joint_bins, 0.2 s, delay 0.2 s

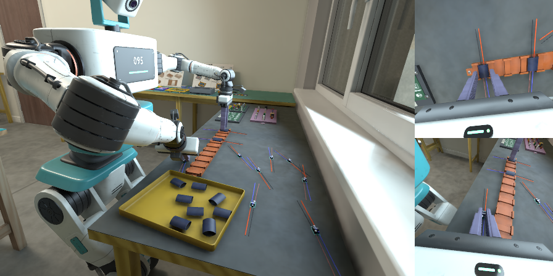R joints 83 29 -116 124 -112 20 -1, 257 95 22, -14 75 -64, 98 19 0, 11. L joints 93 99 -102 112 -94 82 13, 312 502 36, 0 0 -100, 0 -100 0, 36. Torso joints 280. Base. Camera 545 -613 378, -26 90 -34, 96 29 3

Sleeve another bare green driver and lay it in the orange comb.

135 126 131 132 131 131 134 16 128 120 131 147 128 130 118 72 128 128 128 128
